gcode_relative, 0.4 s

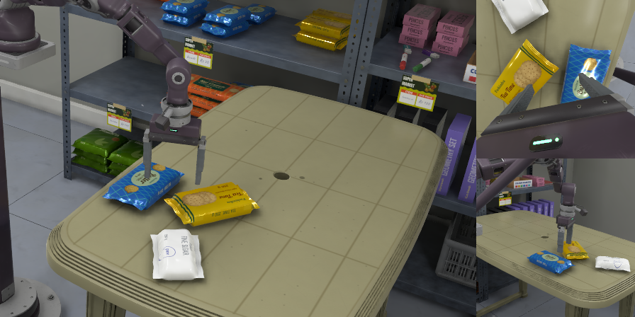R 621 -59 79, 0 1 -100, -94 -35 0, 108. Camera 1298 -1296 900, -34 81 -48, 90 43 10

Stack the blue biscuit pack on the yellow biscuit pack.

G91 G1 X-39.7 Y-7.1 Z-1.9 A11.0 B3.6 C-9.7 S108.0
